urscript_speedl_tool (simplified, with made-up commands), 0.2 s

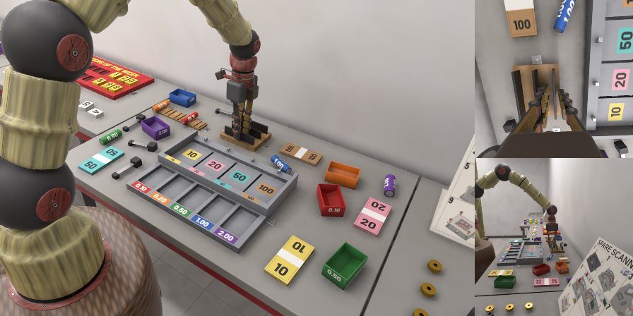R 32 593 933, 0 100 0, -57 0 -82, 20. Base. Camera 630, 2 60 80, 100 -4 0

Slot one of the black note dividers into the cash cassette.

speedl(in_tool([0.005, 0.002, 0.018, 0.00, 0.00, 0.00]), a=5)
rq_move(255)
set_base([0.000, 0.000, 0.00])
